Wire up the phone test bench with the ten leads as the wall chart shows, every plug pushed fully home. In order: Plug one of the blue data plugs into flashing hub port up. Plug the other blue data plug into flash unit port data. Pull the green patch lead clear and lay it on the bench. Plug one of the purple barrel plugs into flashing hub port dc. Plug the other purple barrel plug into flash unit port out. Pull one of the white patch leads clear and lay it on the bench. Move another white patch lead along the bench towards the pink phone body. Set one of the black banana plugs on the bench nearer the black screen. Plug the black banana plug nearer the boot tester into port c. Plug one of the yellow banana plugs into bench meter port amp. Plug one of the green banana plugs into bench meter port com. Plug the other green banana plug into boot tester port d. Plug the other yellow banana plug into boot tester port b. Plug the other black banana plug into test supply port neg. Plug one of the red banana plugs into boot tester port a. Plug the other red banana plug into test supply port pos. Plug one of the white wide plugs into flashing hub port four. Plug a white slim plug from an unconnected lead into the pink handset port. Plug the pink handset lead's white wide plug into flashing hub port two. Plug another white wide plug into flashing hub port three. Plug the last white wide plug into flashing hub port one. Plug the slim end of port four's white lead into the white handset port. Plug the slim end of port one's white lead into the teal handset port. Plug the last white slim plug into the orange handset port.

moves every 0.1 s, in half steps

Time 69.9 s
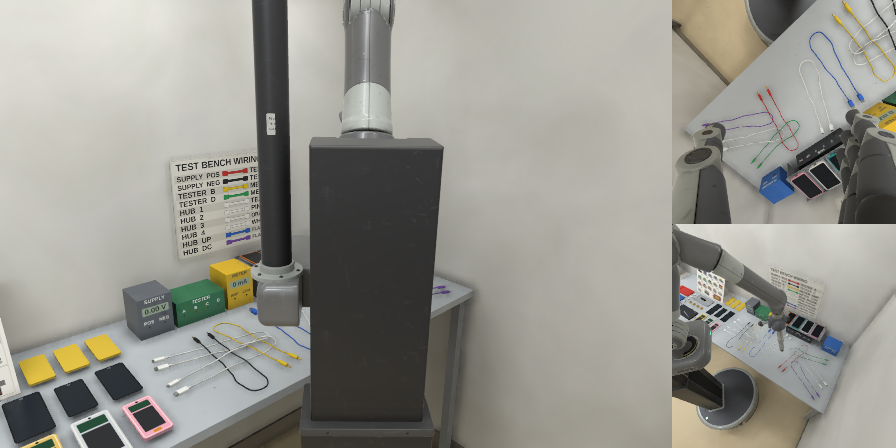C516 R515594590500600500400500501152t500408676i530590678m500590678r470590678e515463513

hold
Ri500503499r500503499
Ri500513494r500513494
Ri500520490r500520490
Ri500527483r500527483
Ri500521485r500521485
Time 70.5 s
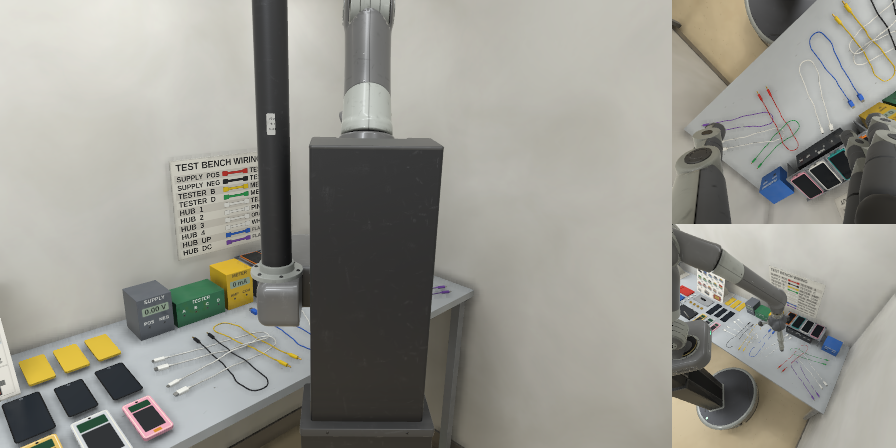C516 R515594590500600500400500501152t500407676i530611668m500590678r470611668e515463513

Ri500513490r500513490
Ri500507494r500507494
hold
Rt500501500i500501499m500499500r500501499
R500498500t500509500m500491500
R500494500t500512500m500488500
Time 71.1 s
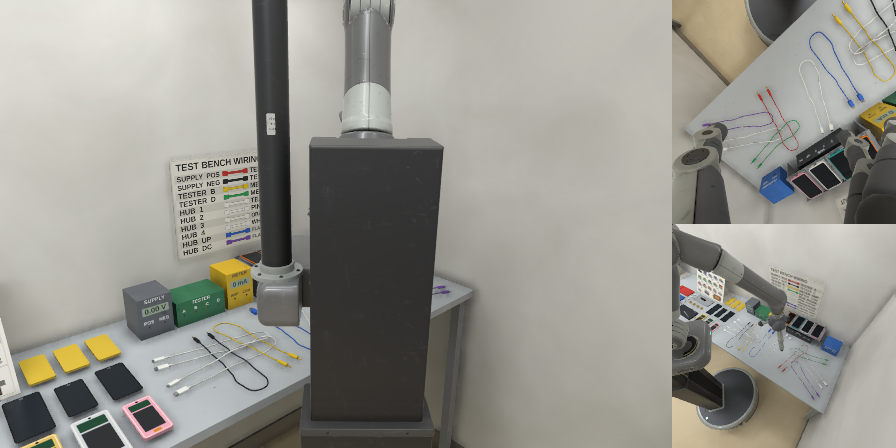C516 R515594590500600500400500501147t500413677i530625657m500584679r470625657e515463513

R500494500t500511499m500489499
R500496500t500509499m500490499
Rt500507500m500489500
Rt500507500m500488500
Rt500507500m500488500
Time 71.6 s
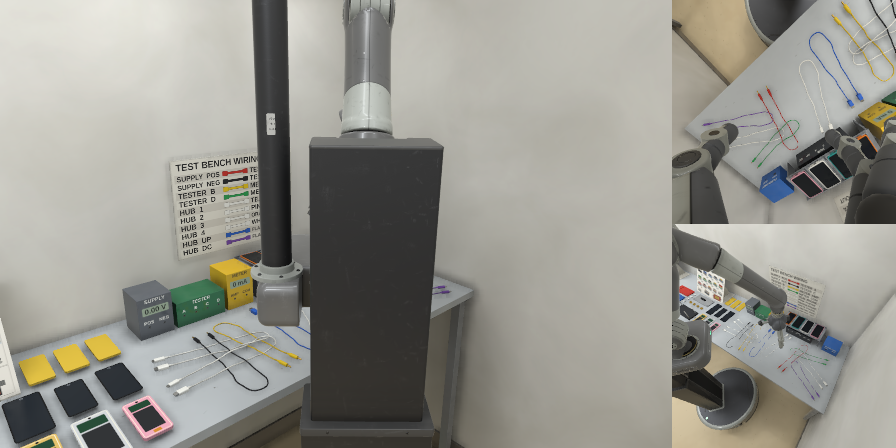C516 R515593590500600500400500501116t500426676i530625657m500565678r470625657e515463512

Rt500507500m500488500
Rt500508500m500488500
Rt500508499m500488500
Rt500509499m500488496
Rt500509500m500488491
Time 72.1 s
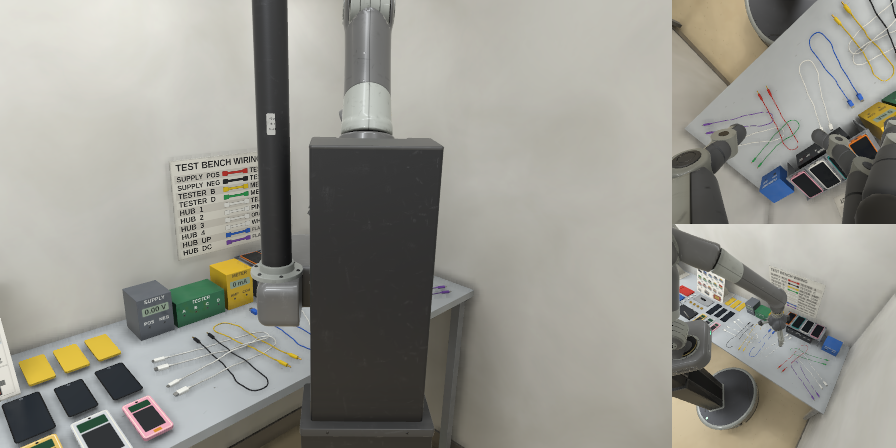C516 R515593590500600500400500501088t500436676i530625657m500548677r470625657e515463512

R504504501501500498500t500510500m500487484
R508508502501502496500t500510500m500488486
R510510503502502494500t500510500m500489492
R514512504504502491500t500511493m500490497
R515516506505504489500t500512488m500494499
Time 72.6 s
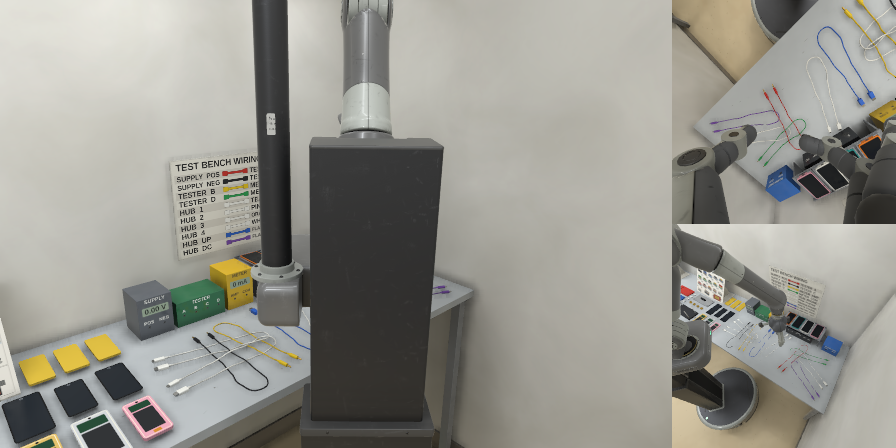C516 R517595591505600502400505502054t500451675i530625657m500529660r470625657e514464513

R517518506505504489500t500512485m500496500
R520520509507502487500t500512488
R522522512510502486500t500510493
R521524514510504486500t500507497
R516524517512502487500t500505500e488508513
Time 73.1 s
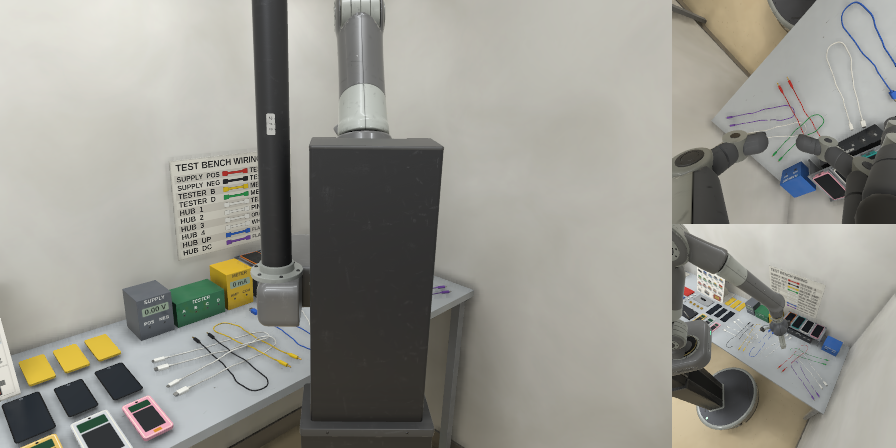C516 R523601594517598508402516507032t500469657i530625657m500525660r470625657e511465517

R516524519514500485500t500494503m500498499e486508513
R512524518516500488500t500503501m500500499e480508513
R506526518515500489500m500501500e476510512
R501526519517498490500m500501501e474510514
R497526520518496494500t500503499e472510513
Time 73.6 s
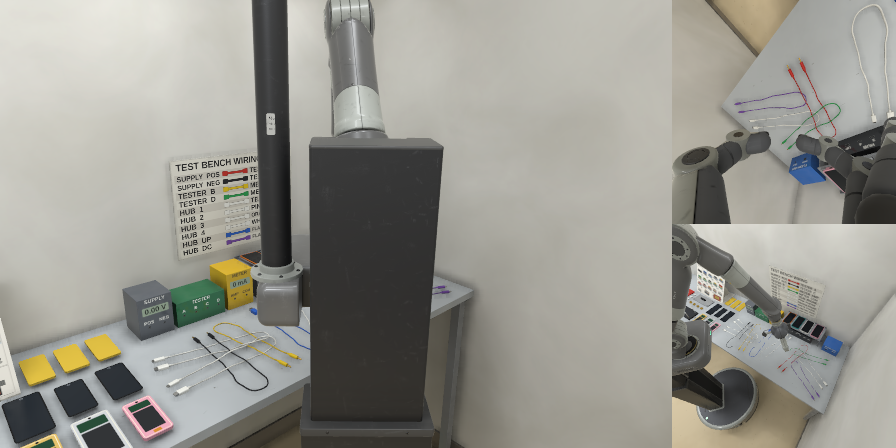C516 R526609600528593523404526510029t500472659i530625657m500525660r470625657e506468521

R487526517517494496500e470512513
R480528513515492500500e470514511
R473530509514490504500e468514510
R470530505511490505500e466512510
R469530500509492506500e464514511
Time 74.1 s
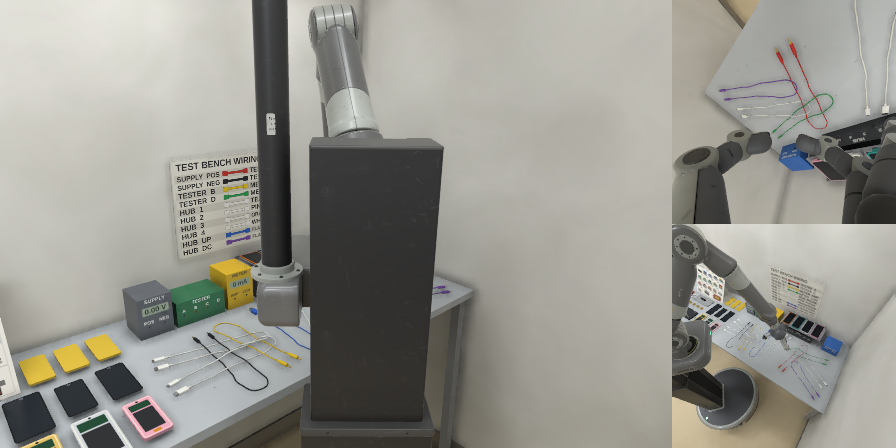C516 R519617603524590536403523505028t500473658i530625657m500525660r470625657e498472524

R470530496506492510500e466514510
R479530494505492512500e469514508
R486528490501492511500e473516509
R487528480497494512500e473514509
R488526476495496513500e471514507
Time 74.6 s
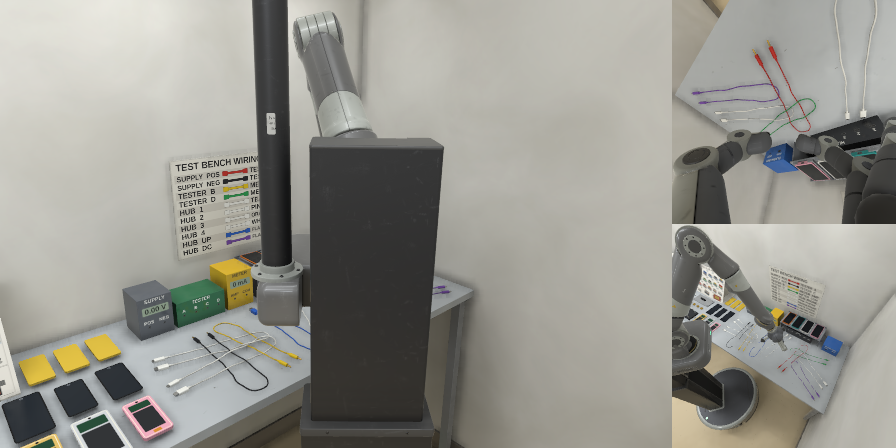C516 R513625600512591539401513499028t500473658i530625657m500525660r470625657e489476527

R488526468491496512500e474516506
R490526460487496511500e476514504
R493524455485498511500e476514504
R496524451483500508500e476514506
R498520450482500508500e476512504
